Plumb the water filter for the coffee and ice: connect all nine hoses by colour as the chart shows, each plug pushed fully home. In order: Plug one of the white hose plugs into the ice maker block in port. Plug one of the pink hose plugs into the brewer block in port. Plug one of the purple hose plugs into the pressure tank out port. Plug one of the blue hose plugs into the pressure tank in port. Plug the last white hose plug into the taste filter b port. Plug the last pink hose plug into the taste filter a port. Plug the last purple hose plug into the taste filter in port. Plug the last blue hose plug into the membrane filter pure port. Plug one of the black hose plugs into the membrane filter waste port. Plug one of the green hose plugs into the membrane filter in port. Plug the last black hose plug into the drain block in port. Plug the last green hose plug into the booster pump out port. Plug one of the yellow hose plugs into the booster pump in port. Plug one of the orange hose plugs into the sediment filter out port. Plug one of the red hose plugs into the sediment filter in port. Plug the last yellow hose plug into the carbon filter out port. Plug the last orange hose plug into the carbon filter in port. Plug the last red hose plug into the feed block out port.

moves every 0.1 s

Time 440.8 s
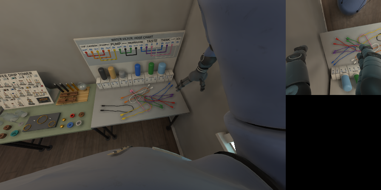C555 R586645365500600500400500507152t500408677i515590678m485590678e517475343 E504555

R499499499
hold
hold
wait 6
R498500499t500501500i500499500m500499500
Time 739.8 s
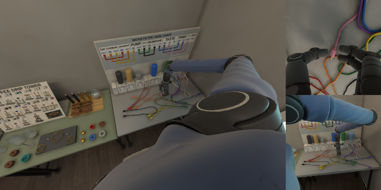C552 R552719426498600500540501408026t500475658i515524660m485524660e633584367 E466552

R499503497500502500500
R499503497500502500500
R499504497
R500504498
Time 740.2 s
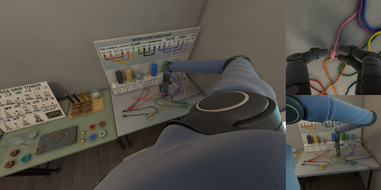C552 R552721425498600500538500407026t500475658i515524660m485524660e632585367 E466552

R500504499
R500504499
R500504498
R500503498
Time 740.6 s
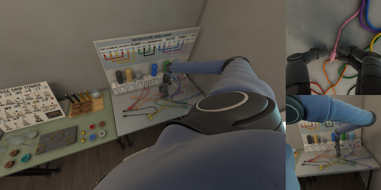C552 R552724425498600500538500407026t500475658i515524660m485524660e631586367 E466552

R500503499
R500504499
R500504499
R499504499
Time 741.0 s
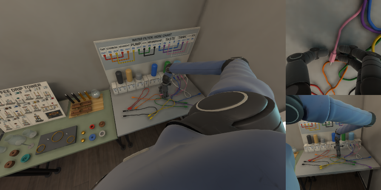C552 R552726425498600500538500407025t500475658i515524659m485523659e631587367 E466552

R500498499i500500501
Rt500500501m500500501
hold
hold
hold
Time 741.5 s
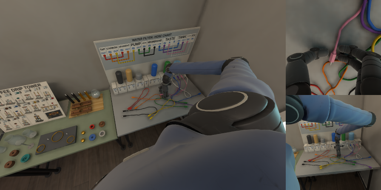C552 R552725425498600500538500407025t500476659i515524660m485523660e631587367 E466552

hold
R498499498t500505500i500495500m500495500
R497500498
R497500498m500495500
Rt500503500i500496500m500495500
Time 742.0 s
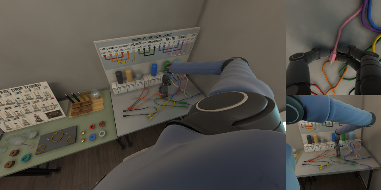C552 R552725425498600500538500407017t500480658i515520659m485519660e631588367 E466552

R499501499i500496501
Rt500503501i500496501m500496501
Rt500498501i500496501m500496501
Rt500498500i500496500m500501500
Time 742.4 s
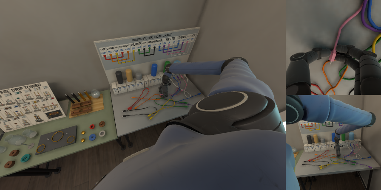C552 R552725425498600500538500407012t500481659i515516660m485515660e631588368 E466552

Ri500495500
Ri500495500
hold
Ri500496501
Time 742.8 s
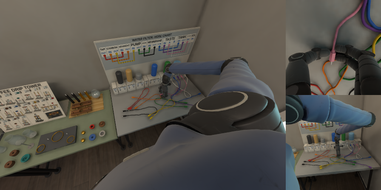C552 R552726425498600500538500407012t500480658i515512659m485516659e630588368 E466552

Ri500496501
Ri500496501
Rt500504499i500499499m500498499
Rt500509496i500495497m500494497
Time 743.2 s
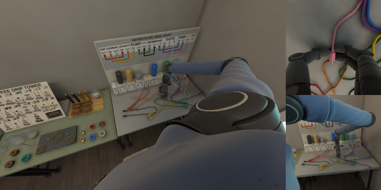C552 R552725425498600500538500407011t500480658i515511660m485516660e630588368 E466552

R499500499t500514493i500491495m500490495
R499500498t500514493i500489495m500489495
hold
hold
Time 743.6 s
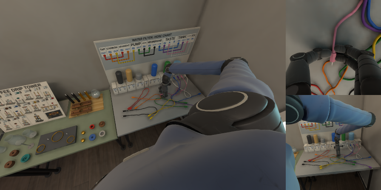C552 R552726425498600500538500407007t500484657i515511659m485515659e630588367 E466552

R501485500501503500500m500489495
R503471501501507501500
R508464504503517501500t500511495m500490496
R511463507504527501500t500512494i500488494m500488495
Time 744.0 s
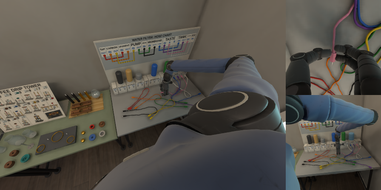C552 R554716426498600503524503403007t500484657i515511660m485515660e635582365 E466552

R513465508504531501500
R513468510505532500500m500488494
R514474511505532499500t500513494
R516478512505532498500
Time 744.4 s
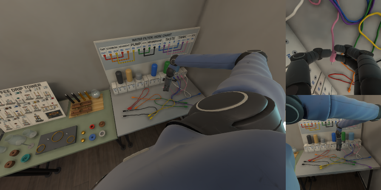C552 R560702431500599510476510404006t500484657i515511660m485515660e640574362 E466552

R520486515504532497500
R522495517504532497500
R523501518504532497500
R523504519504531496500
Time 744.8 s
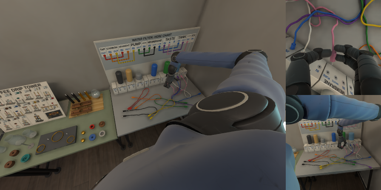C552 R570700439510599513433517428006t500484657i515511660m485515660e639575363 E466552

R521507522503532495500
R515510525503530495500
R503518533503522493500e462530523
R492524539503512492500
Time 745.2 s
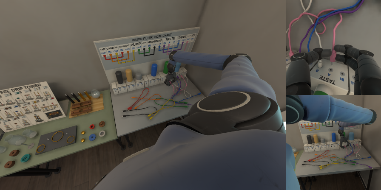C552 R577704450521597511411523461006t500484657i515511660m485515660e628585370 E466552

R488520533502505494500
R491513522502501496500
R496505510
R499500501
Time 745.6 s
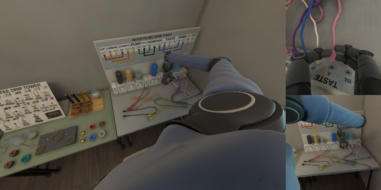C552 R573713462529595510410530468006t500484657i515511660m485515660e616593376 E466552

Rt500511494i500488494
Rt500509496i500490495m500491495
hold
hold
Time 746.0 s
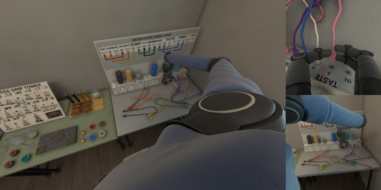C552 R573713463529595511411531468007t500484657i515511661m485515660e616593376 E466552

R499498500499498500500
R500497501497495499500
R500497502495493498500
R500497503495493498500e486500509
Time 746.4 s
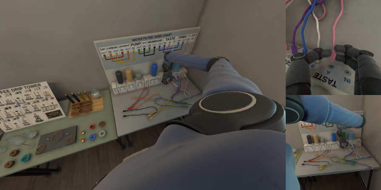C552 R573713464529595509413531461007t500484658i515511661m485515660e614593377 E466552

R499498503496495499500
R499497504
R498498503500499500500e492499505
R498498504e492498505
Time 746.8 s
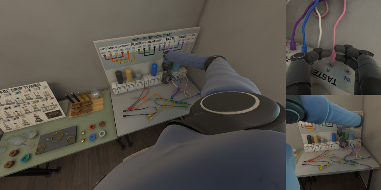C552 R573713466530595507416530455007t500484658i515511661m485515660e611592379 E466552

R498497504t500510495m500490495e491501505
R497498504t500511494i500488493m500489494
R496498505501501500500t500512493i500487493m500488494
R495498506t500513493
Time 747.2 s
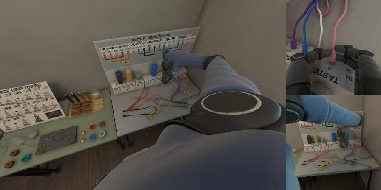C552 R573713468530595507415530456007t500484657i515511661m485515660e609591381 E466552

R495498507500501500500
R496498507500501500500
R495498508501501500500
R494498510
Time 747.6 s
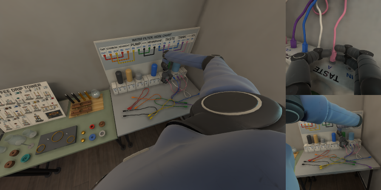C552 R572713469530595507415530457006t500485657i515512661m485515660e608592382 E466552

R494498510500501500500
R499499499500500500500
R499498499
hold
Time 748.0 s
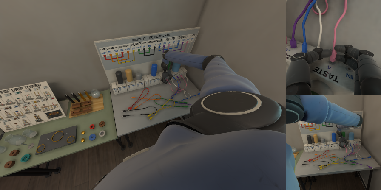C552 R572713469530595507415531457006t500484657i515512661m485515660e608592381 E466552

hold
hold
hold
hold
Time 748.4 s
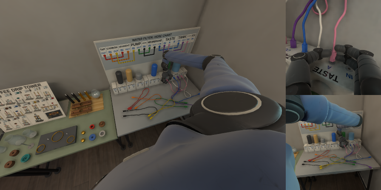C552 R572713468530595507415530457006t500484657i515512661m485515660e608592381 E466552

R497498503
R496498505
R496497506
hold
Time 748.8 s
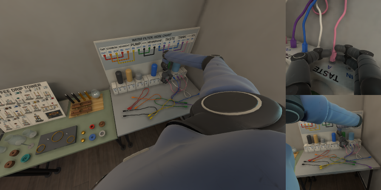C552 R572713469530595507415530457006t500484657i515512661m485515660e608592382 E466552

R496498505
hold
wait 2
R496497506500501500500
R495497507
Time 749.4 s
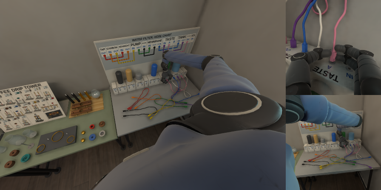C552 R572713469530595507415531457006t500484657i515512661m485515660e607592382 E466552

hold
R495497508
R495497509
hold
hold
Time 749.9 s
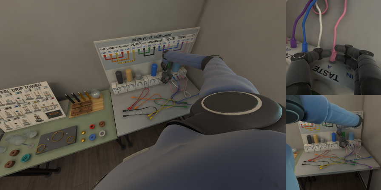C552 R572713470531595507415531457007t500484657i515512661m485515660e607593383 E466552

R494497508500502501500
R494497507501505501500
R494497506501505500500
R494497507
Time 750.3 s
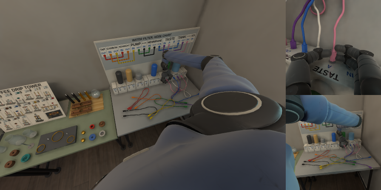C552 R571713470530595507413531461006t500484657i515512661m485515661e606593383 E466552

hold
Re491499505
R496497504500500500500
R497497504499498500500e492497505
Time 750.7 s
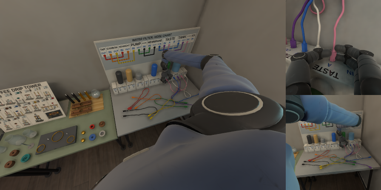C552 R571713470530595507413531462006t500484657i515512661m485515661e606592383 E466552

R497498504499497500500e492496506
hold
R497498504501501500500
R496499504502503501500
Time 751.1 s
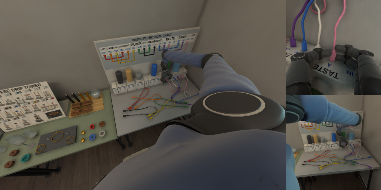C552 R571713470530595507414531460006t500484657i515512661m485515661e606590384 E466552

R496499504502504501500
R496498503501504500500
R495498503500504500500
hold
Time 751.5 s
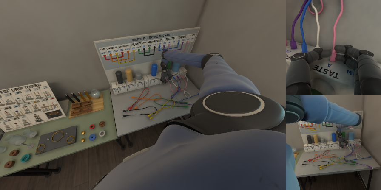C552 R571713470530595507412531465006t500484657i515512661m485515661e606590384 E466552

R496497504499500500500
R497497504498498500500
R497497504
R497497505
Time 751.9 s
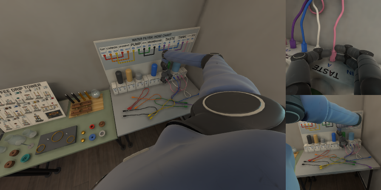C552 R571713470530595507412530462006t500484657i515512661m485515661e606590383 E466552

R496497506500500500500
hold
hold
R498498501t500511494i500488493m500489494
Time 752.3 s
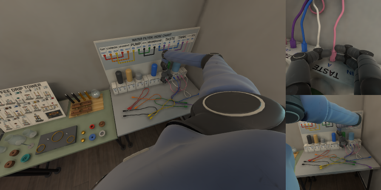C552 R571713471530595507413530462006t500484657i515512661m485515661e606590384 E466552

R499497497t500503497i500497496m500497496
R499497497t500494501i500508499m500505499
Rt500491501i500512499m500508499
R498496497t500491503i500512500m500509500
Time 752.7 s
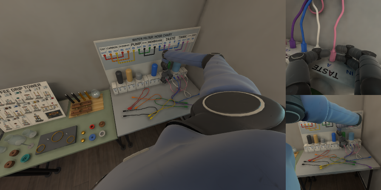C552 R571713469530595507413530462016t500479658i515517660m485518659e607590382 E466552

Rt500494501i500507500m500508500
Rt500499500i500502500m500504500
R499496498m500500501
R498486492e501489503
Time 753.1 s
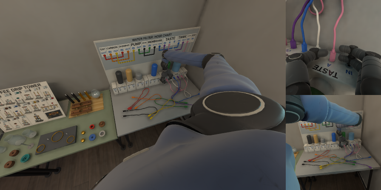C552 R571712469530595507413530462027t500475658i515524660m485525660e608589382 E466552

R498476484500501500500m500498500e509476502
R504472470500504501500e520469497
R512476457499509501500e526468492
R518484453499518503500e527476488
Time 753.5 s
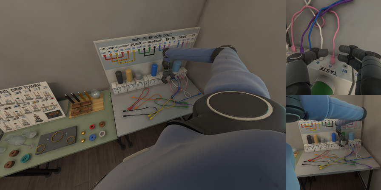C552 R572703459530595506411530466026t500475658i515524660m485523660e618576380 E466552

R521491455499527505500e527485485
R523496459499530505500
R524497461500531505500
R524498460501531505500
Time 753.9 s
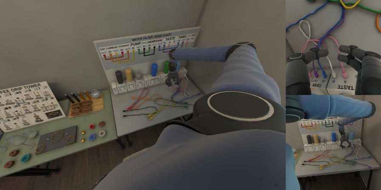C552 R582700438523597495403523510026t500475658i515524660m485523660e631569371 E466552

R523498460501530505500
R524498460502531504500
R524498461502531504500
R524498461503530504500
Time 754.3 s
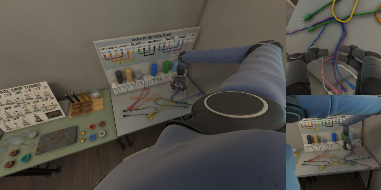C552 R592700421513599490417517553026t500475658i515524660m485523660e645562359 E466552

R523498461504530504500
R523498460504530503500
R523499460504531503500
R521503464504531502500
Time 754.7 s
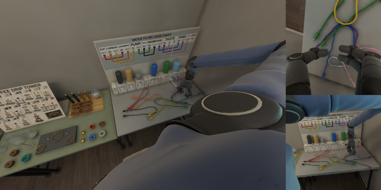C552 R602700404505600492450509586026t500475658i515524660m485523660e657550345 E466552

R518510470504529502500
R512524480505527501500
R505535491505523500500
R502533496503515500500
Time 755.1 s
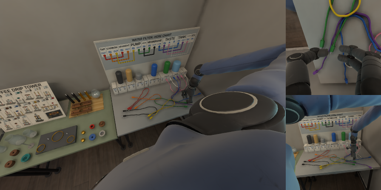C552 R607708397503600497485503599026t500475658i515524660m485523660e659547342 E466552

R500523498502506500500
R500511498502502500500
R500501498
R500498498
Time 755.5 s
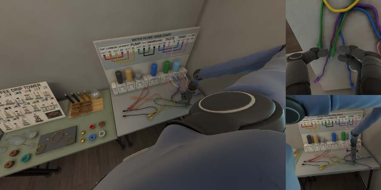C552 R607717396502600499495501600026t500475658i515524660m485523660e658550343 E466552

hold
hold
hold
hold
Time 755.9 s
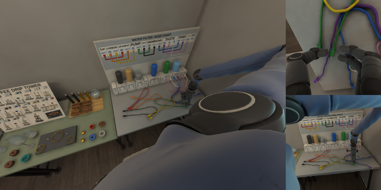C552 R607717396502600499495501600026t500475658i515524660m485523660e658550343 E466552

R500498498
hold
hold
hold
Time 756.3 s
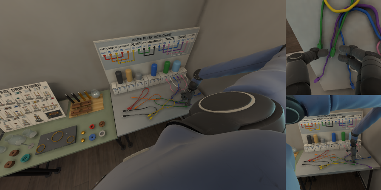C552 R608717396502600499495501600026t500475658i515524660m485523660e658550343 E466552

R501499500498501500500
R503500500496504500500
R504501501495506500500
R504501501494507500500
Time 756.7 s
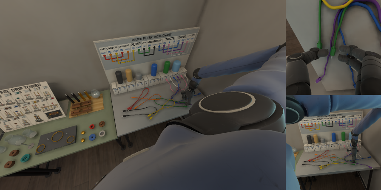C552 R609718396502600493501507600026t500475658i515524660m485523660e657551345 E466552

R504501501494507500500
R504501502495506500500
R504501501494506500500
R503501500495505500500
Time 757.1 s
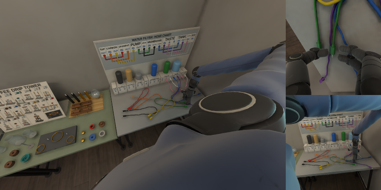C552 R611719397500599484511516598026t500475658i515524660m485523660e655554347 E466552

R501503500
R501504499
R500504498
R500504498
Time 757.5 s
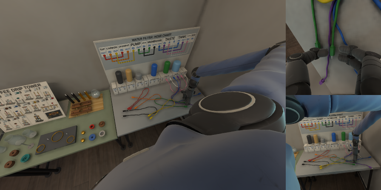C552 R611722397500599483512517598026t500475658i515524660m485523660e654556349 E466552

R500504499
R499504499
R499504499
R500504499
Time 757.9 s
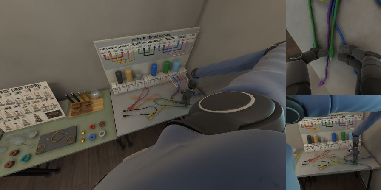C552 R611724397500599483512517598025t500475658i515523659m485523660e654557350 E466552

R500498499i500500501
R500497498
Ri500500502
Ri500500501
hold
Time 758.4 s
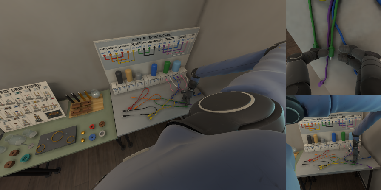C552 R611723397500599483512517598025t500475658i515523660m485523660e654557349 E466552

hold
R500499501500498500500
R501498506500495500500
R500498509500494500500
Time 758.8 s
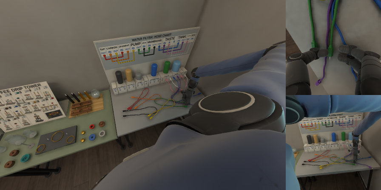C552 R612723399501599484508516598025t500475658i515522660m485523660e653558350 E466552

R500499510500494500500
R500498510500494499500i500502500
R500498509500494499500
hold
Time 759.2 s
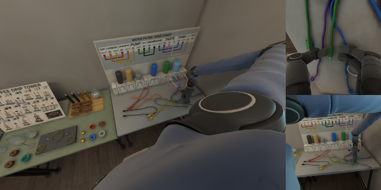C552 R612723403503599483499517599025t500475658i515523660m485523660e652560352 E466552

Ri500502501
R499498499500500500500
hold
Ri500502501
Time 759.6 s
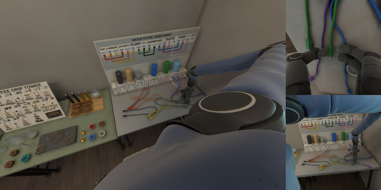C552 R612723404503599483498517599025t500475658i515523660m485523660e652560352 E466552

hold
hold
hold
R500496499
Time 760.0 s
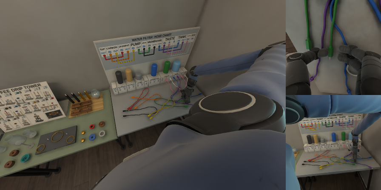C552 R612723404503599483499517599025t500475658i515523660m485523660e652560352 E466552

R500494499
R500493499
R500493499i500499499
R500493499
